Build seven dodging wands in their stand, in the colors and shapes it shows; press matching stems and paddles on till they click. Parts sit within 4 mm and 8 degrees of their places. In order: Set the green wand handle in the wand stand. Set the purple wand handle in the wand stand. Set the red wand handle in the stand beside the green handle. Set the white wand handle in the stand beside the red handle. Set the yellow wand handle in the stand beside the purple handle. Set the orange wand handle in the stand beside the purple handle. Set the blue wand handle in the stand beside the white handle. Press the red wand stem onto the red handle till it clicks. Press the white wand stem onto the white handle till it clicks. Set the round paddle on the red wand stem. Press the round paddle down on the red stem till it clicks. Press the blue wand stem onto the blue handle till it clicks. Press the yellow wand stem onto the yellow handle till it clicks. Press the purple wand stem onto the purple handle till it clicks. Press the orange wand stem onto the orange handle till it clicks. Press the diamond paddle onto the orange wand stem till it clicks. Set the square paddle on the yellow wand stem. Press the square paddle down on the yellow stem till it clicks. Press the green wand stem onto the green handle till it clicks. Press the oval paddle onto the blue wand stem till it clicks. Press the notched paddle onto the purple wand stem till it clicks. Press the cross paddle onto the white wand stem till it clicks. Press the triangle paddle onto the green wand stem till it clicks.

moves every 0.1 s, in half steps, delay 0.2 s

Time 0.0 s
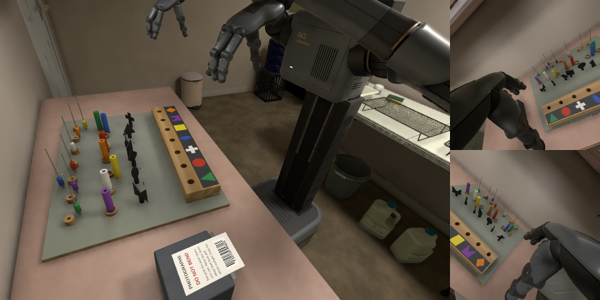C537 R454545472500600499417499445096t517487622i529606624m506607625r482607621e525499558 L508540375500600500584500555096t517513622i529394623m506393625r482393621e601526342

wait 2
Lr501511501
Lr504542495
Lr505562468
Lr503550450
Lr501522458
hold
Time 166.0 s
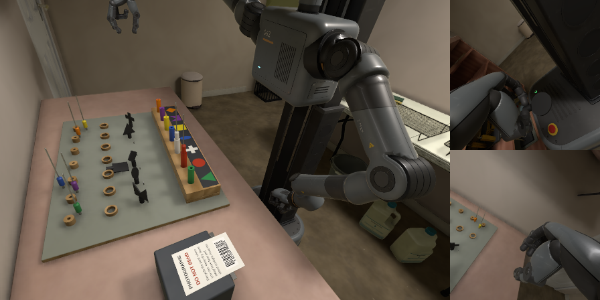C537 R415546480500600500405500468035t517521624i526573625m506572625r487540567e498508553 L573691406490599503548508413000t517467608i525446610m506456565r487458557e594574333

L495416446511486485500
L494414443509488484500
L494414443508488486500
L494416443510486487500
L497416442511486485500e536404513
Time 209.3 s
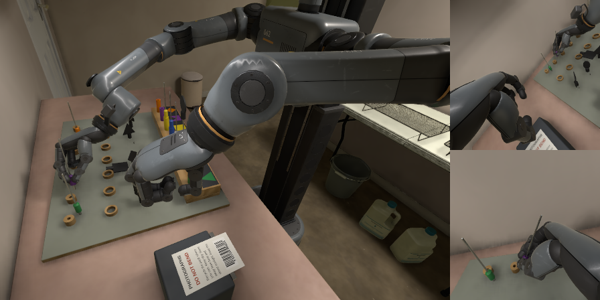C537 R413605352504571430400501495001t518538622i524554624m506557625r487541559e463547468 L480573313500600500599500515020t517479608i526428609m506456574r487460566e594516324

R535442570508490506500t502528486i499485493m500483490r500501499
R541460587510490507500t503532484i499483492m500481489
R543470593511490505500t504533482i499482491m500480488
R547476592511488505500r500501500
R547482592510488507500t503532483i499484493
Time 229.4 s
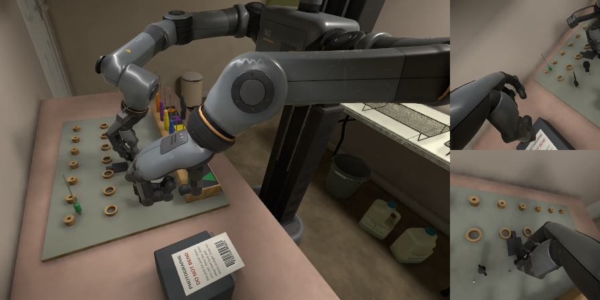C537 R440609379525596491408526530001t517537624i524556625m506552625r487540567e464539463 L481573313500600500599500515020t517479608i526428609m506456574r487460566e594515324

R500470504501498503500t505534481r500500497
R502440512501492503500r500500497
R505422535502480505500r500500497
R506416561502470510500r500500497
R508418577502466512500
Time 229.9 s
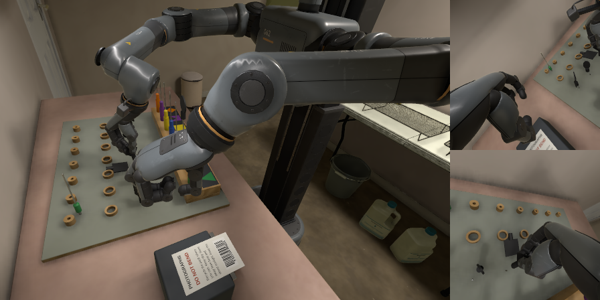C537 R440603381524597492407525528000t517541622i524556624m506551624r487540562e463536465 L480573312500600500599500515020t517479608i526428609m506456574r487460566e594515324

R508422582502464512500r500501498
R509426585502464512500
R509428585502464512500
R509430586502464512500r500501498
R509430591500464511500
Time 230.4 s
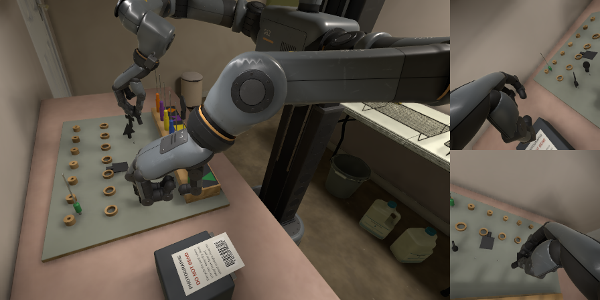C537 R442581400514599499401514498000t517541622i524556624m506551624r487541558e458522491 L480573313500600500599500514020t517479608i526428609m506456574r487460566e594515324

R509432591498464510500
R508434593498464510500
R509438595498464510500
R509442595496464509500
R509450591494466508500
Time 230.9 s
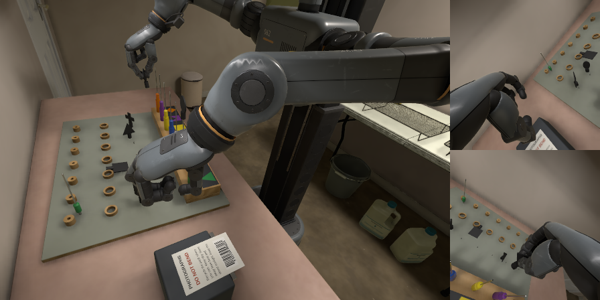C537 R443563425502600500406502465000t517541622i524556624m506551624r487542556e467513523 L480573313500600501599500514020t517479608i526428609m506456574r487460566e594515324

R508462582494468508500
R505490559495476507500
R500514530497486503500
R498518510500494500500
hold
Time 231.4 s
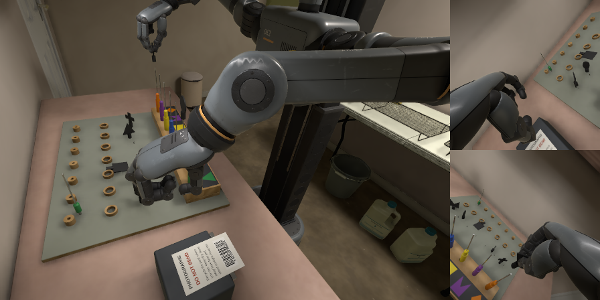C537 R446552447493600495421491439000t517541622i524556624m506551624r487542556e493508550 L481573313500600500599500514020t517479608i526428609m506456574r487460566e594515324

hold
hold
R501498503
hold
R500502500502500501500t504533482m500480487r500501500
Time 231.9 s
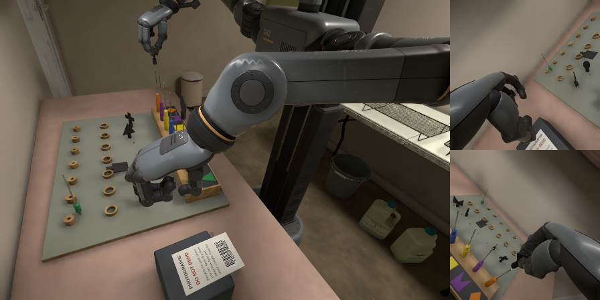C537 R445554448493600495423491437000t517541622i524556624m506551624r487542556e495508551 L481573313500600500599500515020t517479608i526428609m506456574r487460566e594515324

R501508498506502502500
R501510498508504506500
R500512500508504506500
R500510500507502505500
R500510500
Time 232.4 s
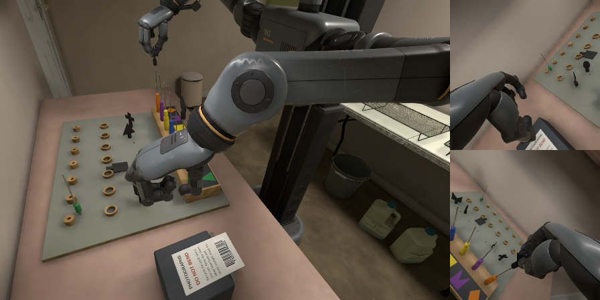C537 R445555448491600498422492438000t517541622i524555624m506551624r486543556e494508550 L481573313500600500599500515020t517479608i526428609m506456574r487460566e594515324

R500510500
R500512500
R500512500
R500512500
R502512501
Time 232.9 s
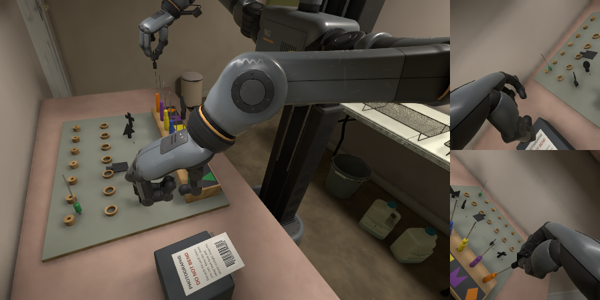C537 R445558449489599501422492438000t517541622i524555624m506551624r486543556e492509550 L481573313500600500599500515020t517479608i526428609m506456574r487460566e594515324

R502512501
R499510502
R499514502
R499518502
R499522502
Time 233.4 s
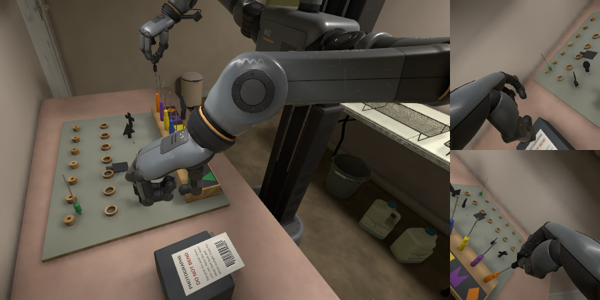C537 R445561448488599501422491438000t517541622i524555624m506551624r486543556e492509550 L481573313500600500599500515020t517479608i526428609m506456574r487460566e594515324

R497524501
R499528502t506534481m500482489
R497502501500500500500
R497502503501500498500
hold
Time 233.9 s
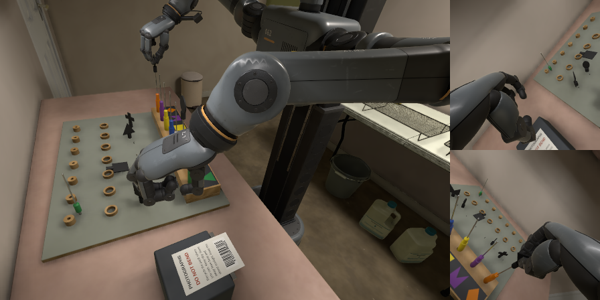C537 R445561448487599500422490438000t517541622i524556623m506551624r486543556e492509550 L481573313499600500599501515020t517479608i526428609m506456574r487460566e594515324

hold
hold
hold
R499502502503502499500t504527487i499486495m500485492
R499500502503502497500t501509497i500495499m500495498
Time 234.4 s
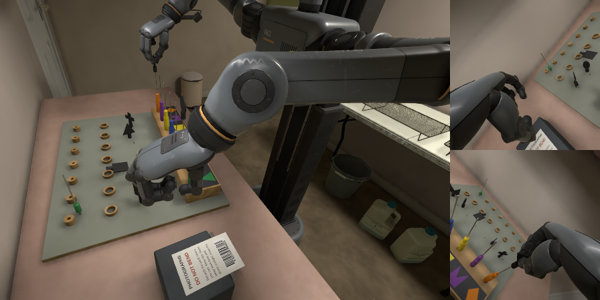C537 R445561448488599501422491438000t517541622i524556624m506551624r486543556e492509550 L481573313499600500599500515020t517479608i526428609m506456574r487460566e594516324

Rt500499500i500501500m500500499
Rt500499500m500501500
Rt500499499i500502499m500502499
Rt500499500i500502500m500502500
Rt500495500i501506500m500507500r500499502
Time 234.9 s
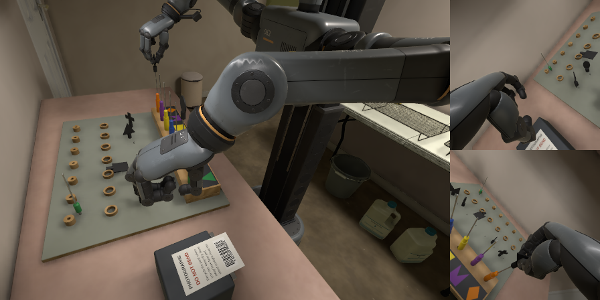C537 R445561449489599502421492439000t517538623i524557624m506553625r486543556e491510549 L481573313500600500599500515020t517479608i526428609m506456574r487460566e594515324

Rt500492501i501507501m500510500r500499505
Rt500494501i500505501m500507500r500497506
Ri500501501r500498506
R500498500i500498500r500499505
R500478500
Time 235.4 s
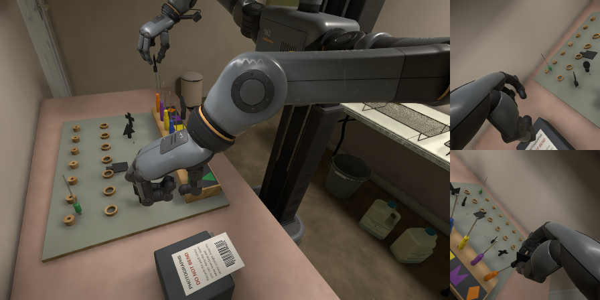C537 R445561449489599502421493439015t517532623i525565625m506562624r487541561e491510549 L481573313500600500599500515020t517479608i526428609m506456574r487460566e594515324

R500448500i500499500r500500502
R501430494501506498500
R500428480502512496500
R494464458501522494500
R486510435499530491500
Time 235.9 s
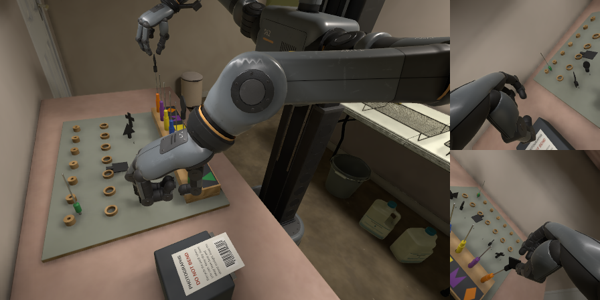C537 R445552448489599502420493440016t517531623i525563625m506563624r487540566e491509549 L481573313500600500599500514020t517479608i526428609m506456574r487460566e594515324

R484540426499534491500
R487548425499536493500e425512407
R490550428497538492500
R491552431497536492500
R490554432497536492500
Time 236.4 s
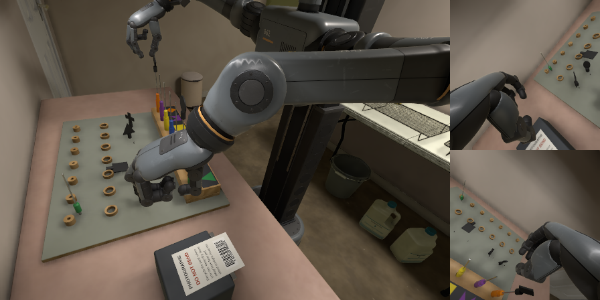C537 R443553432498600504407500464016t517531623i525563625m506563624r487540566e471512529 L480573313500600500599500515020t517479608i526428609m506456574r487460566e594515324

R488554432494536493500
R488556432494536493500
R489556434494536493500
R491556435494536493500
R491556435493536495500
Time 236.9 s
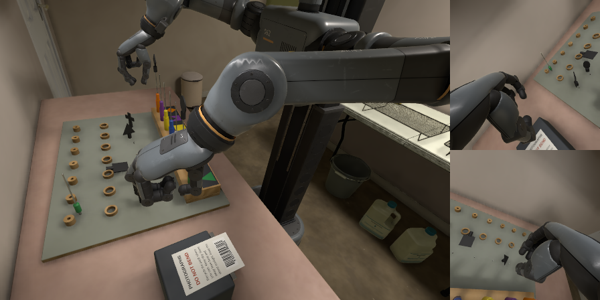C537 R440568413507600499400507498016t517531623i525563625m506563624r487540566e460518504 L480573313500600500599500515020t517479608i526428609m506456574r487460566e594515324

R490558437492536494500
R490558437492536494500
R489560439492536494500
R491562440491534496500
R491562440490534498500
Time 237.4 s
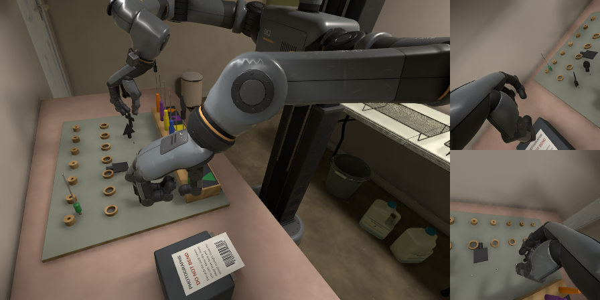C537 R438584395513599490406515531016t517531623i525563625m506563624r487540566e458527481 L481573313500600500599500515020t517479608i526428609m506456574r487460566e594515324

R492560442490536498500
R495558452490536498500
R496554459490536498500
R496548470492528499500
R496540483494518499500
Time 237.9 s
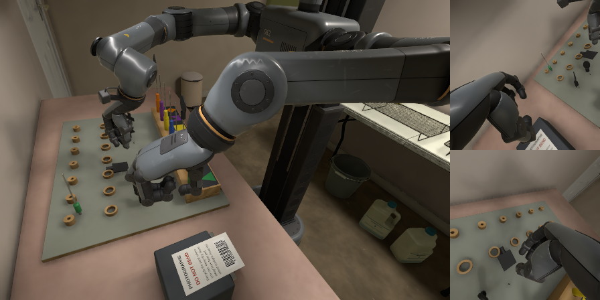C537 R435601379511597478422522559016t517531623i525563625m506563624r487540566e464537462 L481573313500600500599500515020t517479608i526428609m506456574r487460566e594515324

R498524495496510500500
R501510498
hold
hold
R500508500
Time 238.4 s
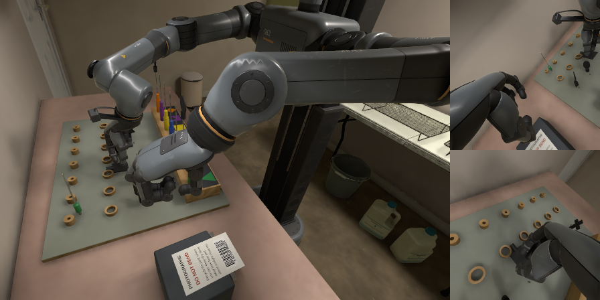C537 R435610374508596472433526570016t517531623i525563625m506563624r487540566e468542455 L481573313500600500599500515020t517479608i526428609m506456574r487460566e594515324

R500518500
R500522500
R499516502
R499508502
hold
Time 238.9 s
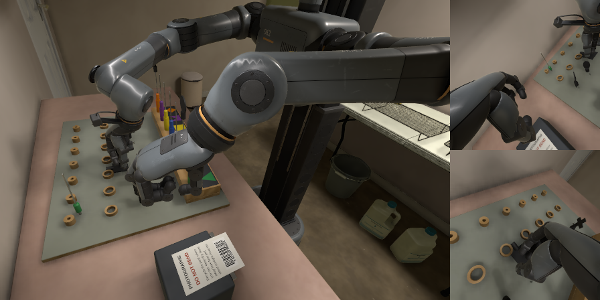C537 R435613374508596472433526570016t517531623i525563625m506563624r487540566e469543455 L481573313500600500599500515020t517479608i526428609m506456574r487460566e594515324

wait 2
R500500500
hold
R500502500
hold
R500502500
R502502501
R505502504500504500500
R508502508500508500500
R510502511500514500500i500501500
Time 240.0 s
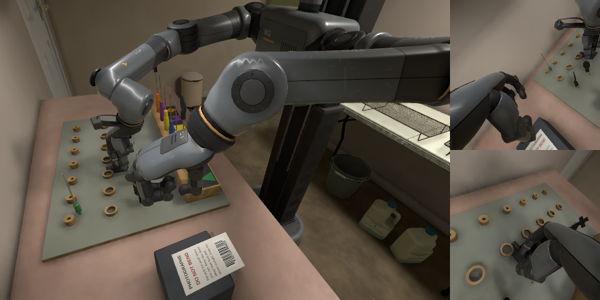C537 R435614374508596472433526569016t517531623i525563625m506563624r487540566e469544455 L481573313500600500599500515020t517479608i526428609m506456574r487460566e594515324

R514502513500516500500
R516500513500516500500
R514500513500518500500i500501500
R512500512500516500500
R509502508500510500500
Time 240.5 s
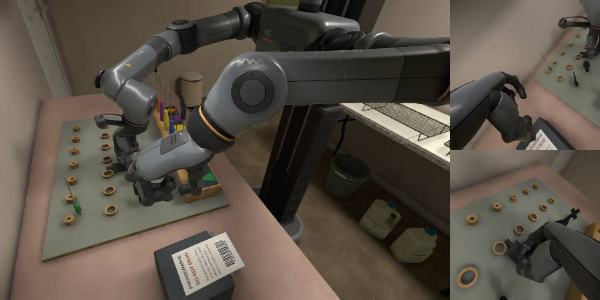C537 R437614377504596471442526577016t517531623i525563625m506563624r487540566e468545456 L481573313500600500599500515020t517479608i526428609m506456574r487460566e594515324

R507502505500506500500
R501500503
hold
hold
R500470500500498500500t500497500i500503500m500504500 L482496523498508499500t500503500i500498500
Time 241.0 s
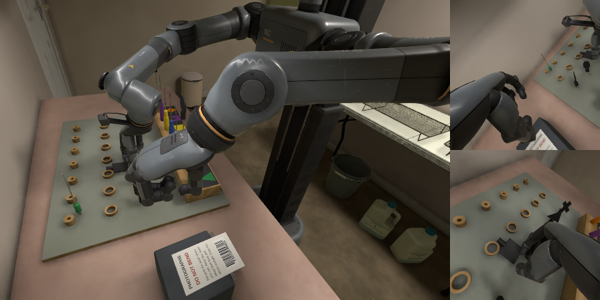C537 R440615379501596471449526582016t517531623i525564625m506563624r487540566e468545457 L481573313500600500599500515020t517479608i526428609m506456574r487460566e594515324

R499440506500496500500t500491500i501508500m500509500 L462494549497518501500t500506500i500495500
R487434536503484499500t500491500i501508500m500509500 L445492568497526501500
R475442568506470501500 L436494579496532500500
R470450585508464501500 L431496585496532500500
R469458591508464501500 L432502588496532500500
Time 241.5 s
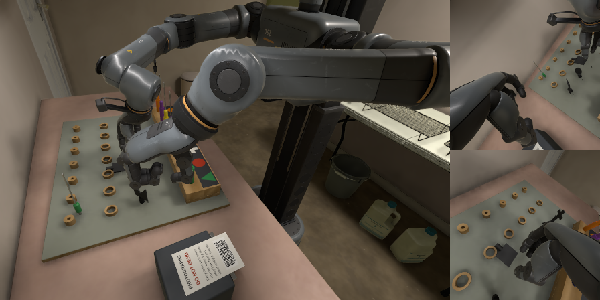C537 R439605382503596472444525579030t517524623i526570625m506570624r487540566e465540462 L474572321499600499600501503027t517484608i527424609m506456574r487460566e588519322

R470462589508464501500 L433506584497532503500e425524498
R470464589508464501500 L434512583497532503500
R471466592507464503500 L435518581497532503500
R470468594507462503500 L435526581497532503500
R468468595507464503500 L436534579497532503500
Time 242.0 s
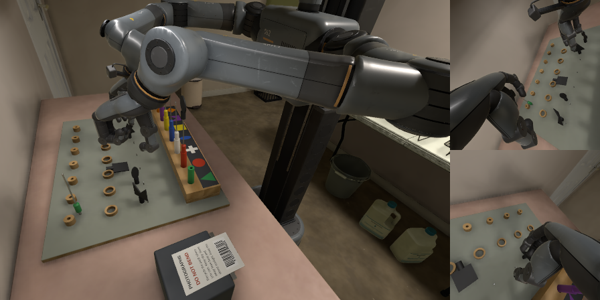C537 R430593406509598480420519557035t517521623i526572625m506573625r487540566e458530489 L455573344498600496596501472028t517484608i527423609m506456574r487460566e567527321

R469470593507464503500 L439542576497532503500
R470470594507464505500 L446554570496532505500
R470470594506464507500 L451566564496532505500
R470470594506464507500 L457580553498532504500e444538535
R470472594505464504500 L467588542498532504500e453540534
